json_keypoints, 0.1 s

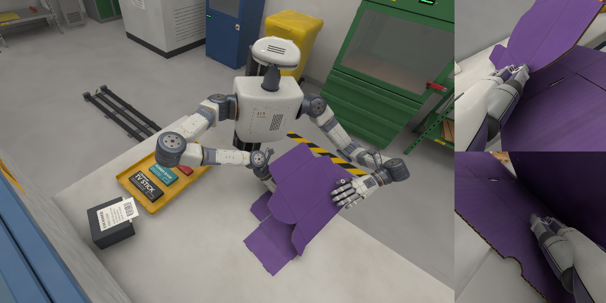R 438 12 840, 21 21 -96, 65 70 30, 30, tips 56 104 75, 27 143 97, 4 154 102, -18 145 98, -40 124 83. L 446 255 874, -15 -41 -90, -42 85 -32, 29, tips 53 -104 75, 27 -144 96, 5 -153 100, -18 -145 98, -40 -125 83. Base. Camera 877 -342 1663, -65 14 -74, 13 99 8
{"right": {"points": [413.2, -12.9, 954.2, 421.7, -5.1, 832.1, 454.2, 29.9, 846.9], "thumb": [55.7, 103.5, 74.7], "index": [26.8, 143.4, 96.9], "middle": [4.4, 153.6, 101.7], "ring": [-17.5, 144.6, 97.7], "little": [-40.3, 124.5, 83.5]}, "left": {"points": [463.5, 304.3, 982.2, 435.4, 276.3, 866.2, 456.2, 234.4, 881.8], "thumb": [52.5, -104.1, 74.8], "index": [27.3, -143.8, 96.4], "middle": [4.6, -152.9, 100.4], "ring": [-17.6, -144.8, 97.6], "little": [-40.0, -124.7, 83.2]}, "base": [0.0, 0.0, 0.000]}

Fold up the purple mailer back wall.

{"right": {"points": [416.9, -9.8, 946.4, 425.4, -0.5, 825.8, 448.3, 24.0, 834.3], "thumb": [56.4, 103.2, 74.5], "index": [26.7, 142.1, 98.5], "middle": [5.4, 135.6, 117.7], "ring": [-17.5, 143.3, 99.2], "little": [-40.2, 124.8, 83.8]}, "left": {"points": [483.2, 310.0, 979.1, 435.5, 270.0, 875.1, 451.5, 240.9, 884.7], "thumb": [50.3, -104.7, 75.2], "index": [32.3, -116.8, 117.1], "middle": [4.6, -151.4, 103.2], "ring": [-17.6, -144.7, 97.7], "little": [-40.0, -124.9, 83.3]}}
